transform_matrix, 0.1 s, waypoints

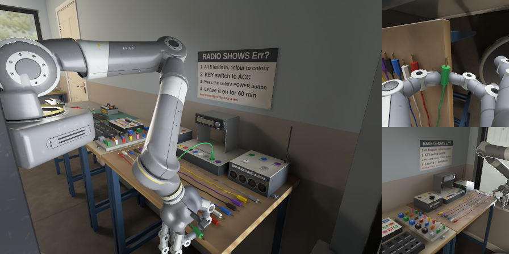R 196 -369 857, 35 -25 -90, -75 51 -43, 10, tips 0 -19 156, 30 99 174, 0 14 159, -30 104 172. Base. Camera -263 -508 1323, 90 32 -29, 34 -94 1
matrix: -0.562 -0.749 0.351 0.196 -0.827 0.505 -0.247 -0.369 0.008 -0.429 -0.903 0.857; gripper: 0.010; thumb: 0.000 -0.019 0.156; index: 0.030 0.099 0.174; middle: 0.000 0.014 0.159; ring: -0.030 0.104 0.172
base: 0.000 0.000 0.000

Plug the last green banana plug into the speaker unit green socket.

matrix: -0.512 -0.787 0.343 0.196 -0.859 0.467 -0.210 -0.365 0.005 -0.402 -0.916 0.867; gripper: 0.000; thumb: 0.000 -0.013 0.154; index: 0.030 0.095 0.176; middle: 0.000 0.004 0.154; ring: -0.030 0.096 0.176
base: -0.001 0.000 0.000
